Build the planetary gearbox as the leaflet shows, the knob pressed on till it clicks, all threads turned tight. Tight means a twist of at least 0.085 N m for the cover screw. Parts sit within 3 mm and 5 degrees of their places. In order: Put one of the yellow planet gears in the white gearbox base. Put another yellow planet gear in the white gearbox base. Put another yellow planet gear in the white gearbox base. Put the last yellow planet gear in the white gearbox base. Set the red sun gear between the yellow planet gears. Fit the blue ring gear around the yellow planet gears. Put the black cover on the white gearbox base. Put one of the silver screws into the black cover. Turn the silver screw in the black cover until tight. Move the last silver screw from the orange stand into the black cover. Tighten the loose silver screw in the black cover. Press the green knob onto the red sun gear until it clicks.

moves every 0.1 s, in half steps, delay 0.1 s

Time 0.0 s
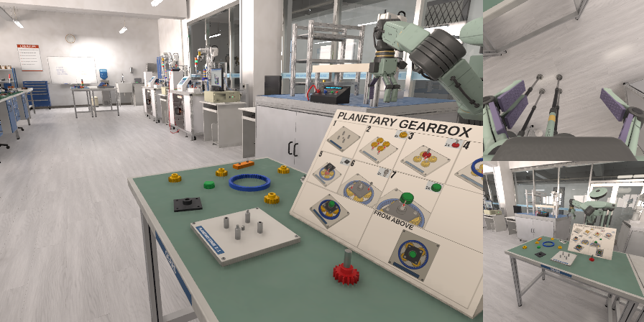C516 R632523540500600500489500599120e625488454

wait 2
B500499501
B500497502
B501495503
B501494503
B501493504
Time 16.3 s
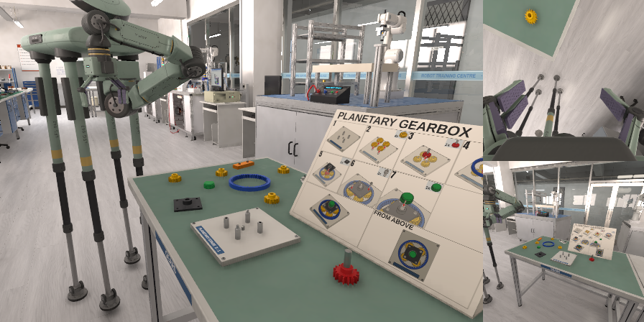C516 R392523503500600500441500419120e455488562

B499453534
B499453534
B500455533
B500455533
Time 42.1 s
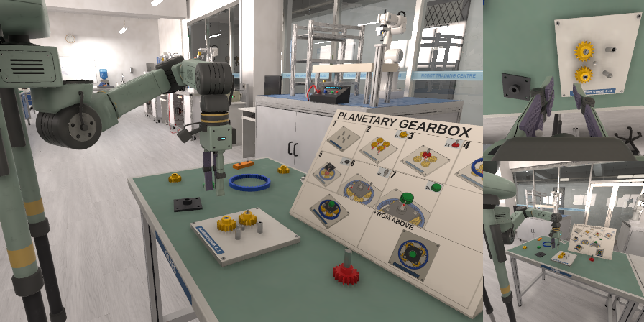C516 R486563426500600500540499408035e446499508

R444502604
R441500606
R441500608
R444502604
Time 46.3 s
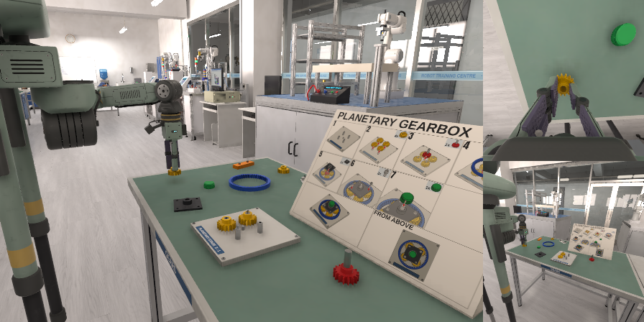C516 R445571502500600500540500408020e357521519

R531440445
R545464418500498502500
R554486395
R560500387498498500500
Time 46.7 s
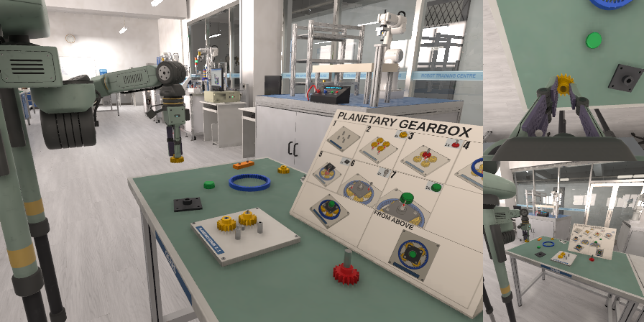C516 R451559491500600501541501409020e367512522

R560502387498496498500e623452509
R560502387e630450498
R561500385498496500500e640452487
R560500387e647488486
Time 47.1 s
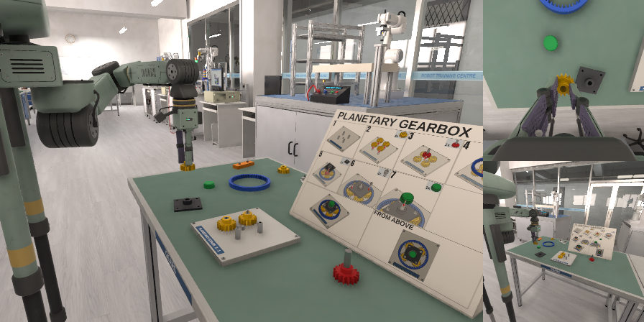C516 R464559467500600501543501410020e394501524

R561500385498496500500e653500475
R562502387498496498500e649504460
R563502385498496498500e648512445
R563502383e638506433
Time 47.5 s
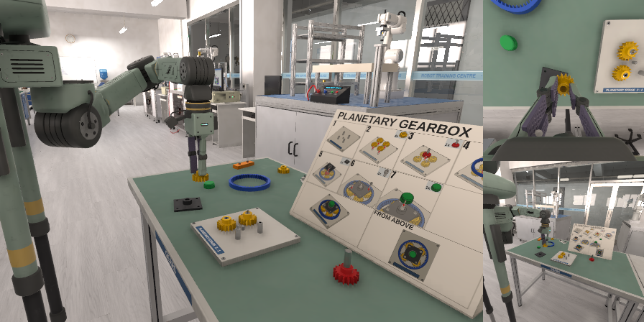C516 R476559443499600501546501411020e426498518

R563502385498496500500
R560500387e612500414
R560502388498498498500e606526413
R556512398498498498500e591530414
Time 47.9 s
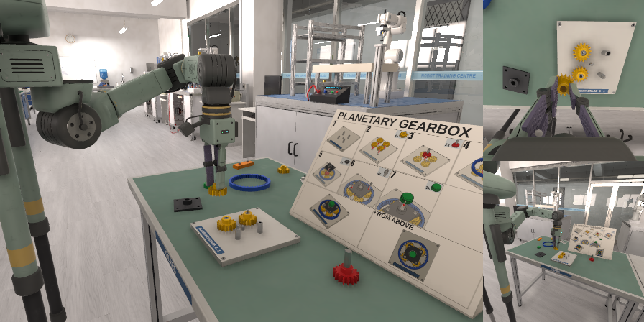C516 R489559418499600500548501412020e454498501

R549526411e569518421
R534534442500498498500e542512448
R516536475
R506524493
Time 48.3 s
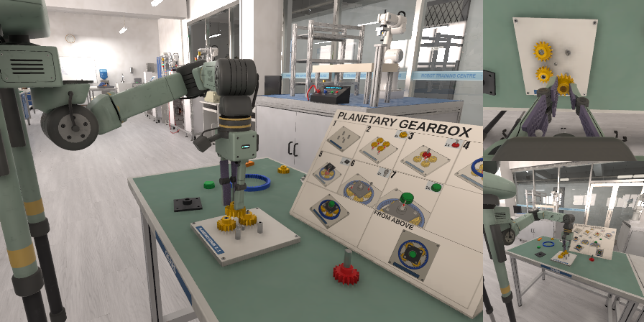C516 R499563400499600501549501413020e469502485

R500510498498500500500
hold
R502500502
hold
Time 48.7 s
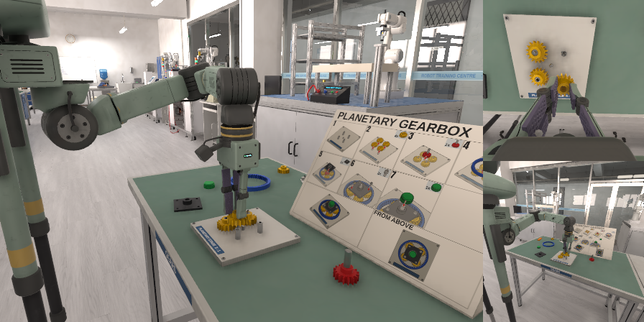C516 R500566399500600500549500413020e470504485

hold
R500502500500498500500
R500506500
R500516500
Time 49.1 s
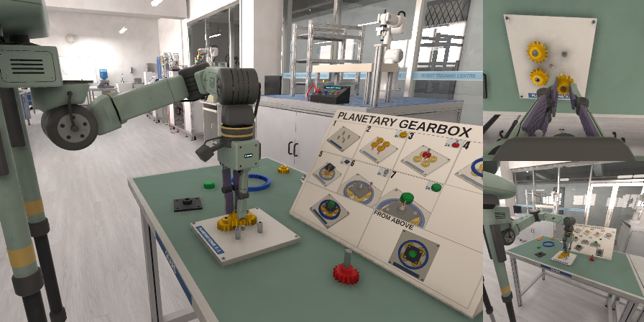C516 R500567399500600500550500413020e470504485

R500526500
R500530500
R500532500
R500530500
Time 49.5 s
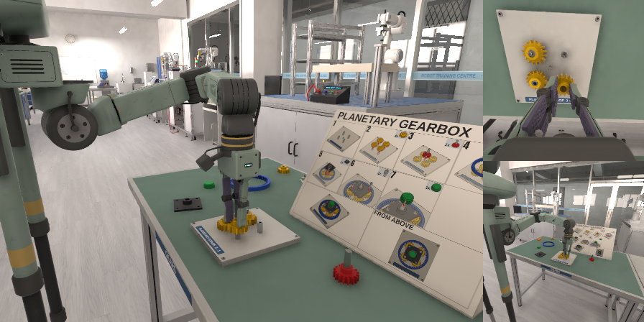C516 R500572399500600500550500413020e471506485

R500526500
R500516502
hold
hold
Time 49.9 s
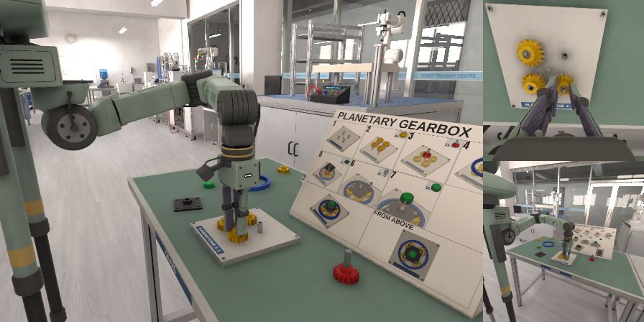C516 R500576399500600500550500413020e472509485

R500502500500500500514
hold
hold
hold
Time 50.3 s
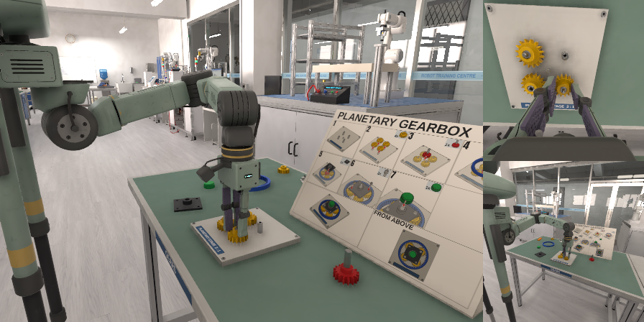C516 R500577399500600500550500413031e472509485

R500496500
R500480500
R502460502
R506442512500498500500
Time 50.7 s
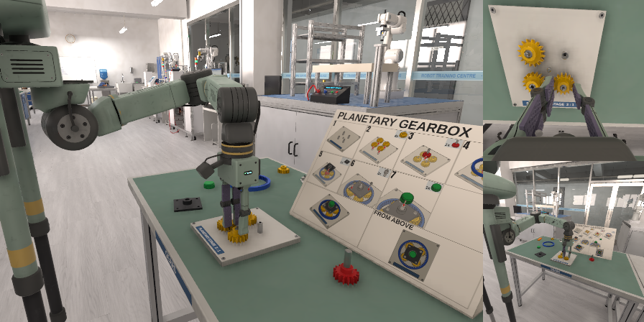C516 R500574399500600500550500413034e471508485

R510438529
R521456562
R532480593500498500508
R538496611500496500500
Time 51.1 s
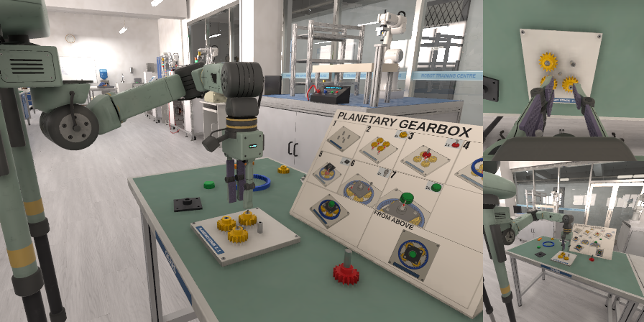C516 R503563409500600500551500414034e467503489

R541500618
R540500616502496500500
R539500617
R541502618502496500500
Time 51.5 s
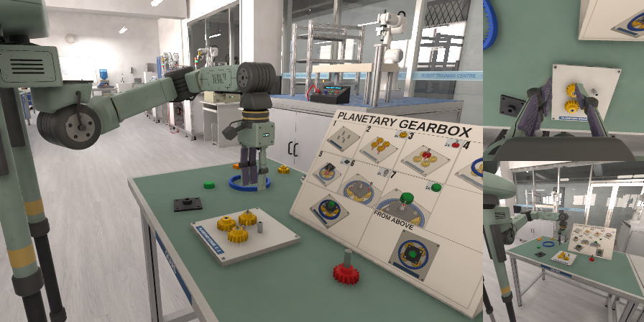C516 R512563433500600500553500415042e456506502

R541502618500496500500
R540500614500496500500
R540500616502496498500
R540500616502496498500
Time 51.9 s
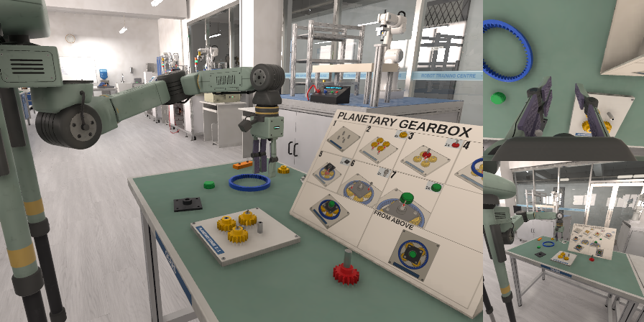C516 R520563458500600499556500417042e448509510

R538500613500496500500
R539500617500496500500
R540500616502496498500
R542500616502496498500
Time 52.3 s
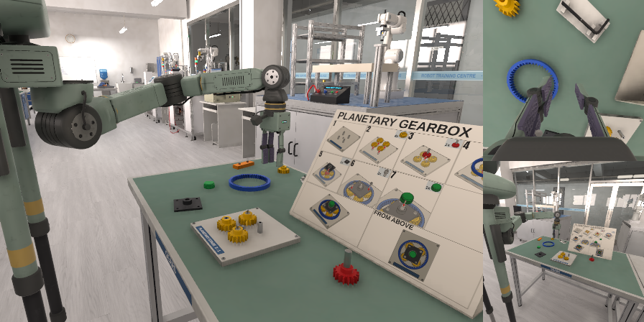C516 R528563483499600499558499418042e444511513

R540500614
R540502612502498498500
R540504614502496498500
R537518601
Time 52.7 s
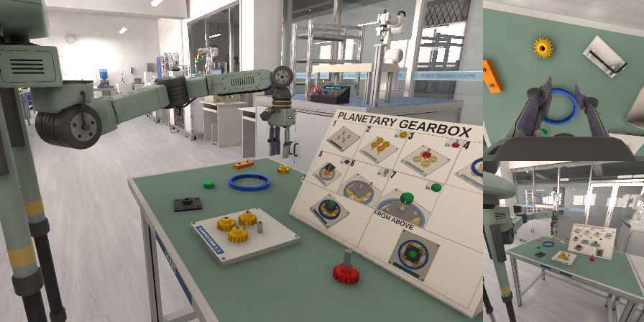C516 R537563508500600499560500420042e446512512

R532534585502498498500
R522542550502498498500
R510538519
R504522501
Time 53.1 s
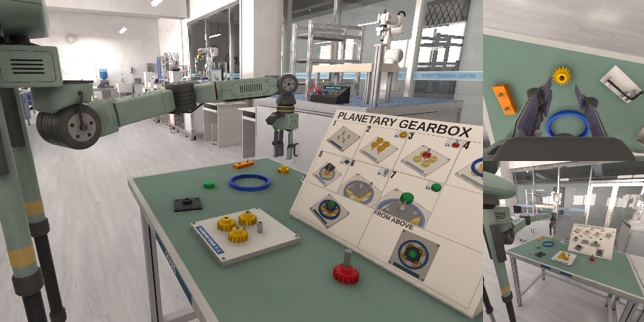C516 R542570523499600499561500421042e453517508

hold
hold
hold
R502516502
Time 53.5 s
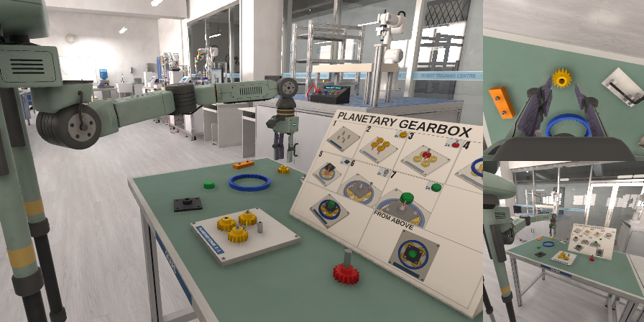C516 R542572523500600500561500421042e453518508

R501532506
R501536506
R499530504
R500518500
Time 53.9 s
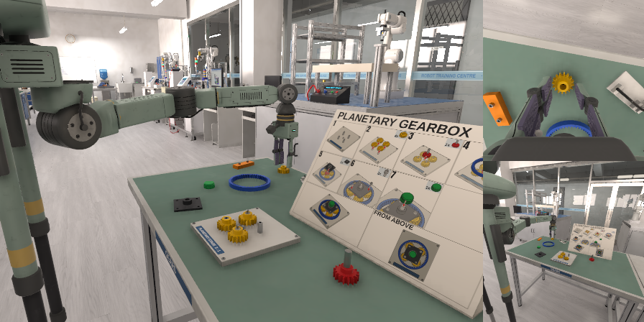C516 R542578524500600500561500421042e453520509

hold
hold
R500498500500500500470
hold
hold
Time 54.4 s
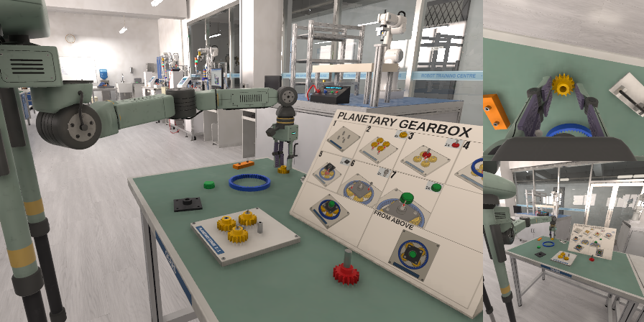C516 R542579524500600500561500421042e453522509

hold
hold
hold
hold
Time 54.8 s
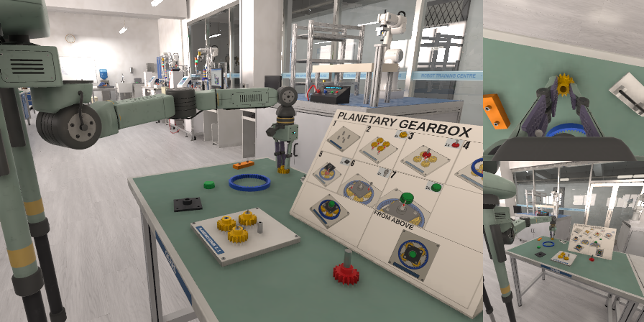C516 R542579524500600500561500421021e453521509

hold
hold
hold
hold
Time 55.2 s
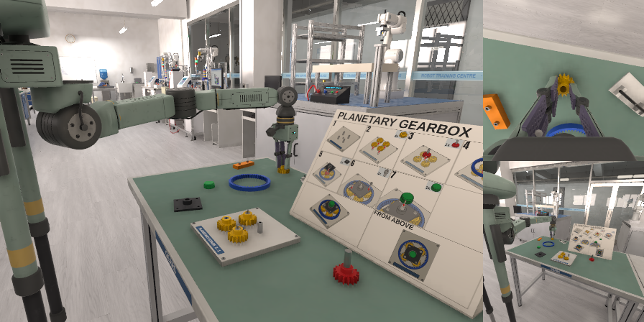C516 R542579524500600500561500421020e453521509

hold
R500480500
R500460500
R500440498
R499434494
